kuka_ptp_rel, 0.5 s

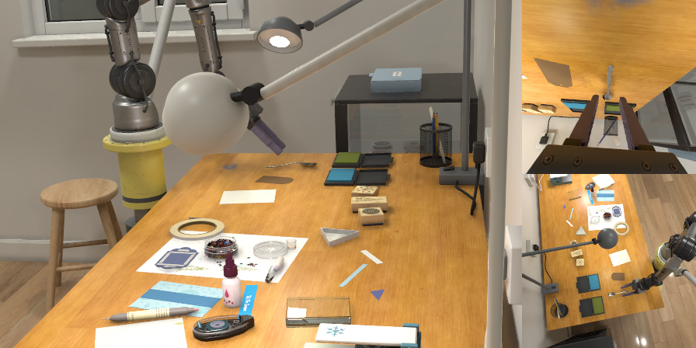R joints -45 -5 68 110 50 -38 -7, 321 161 803, 68 1 -73, 0 100 2, 38. Camera 727 -1833 1351, -21 93 -29, 98 21 -6

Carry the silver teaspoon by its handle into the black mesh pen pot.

PTP_REL {A1 -1.99, A2 0.64, A3 0.74, A4 0.24, A5 1.62, A6 -1.19, A7 0.83}
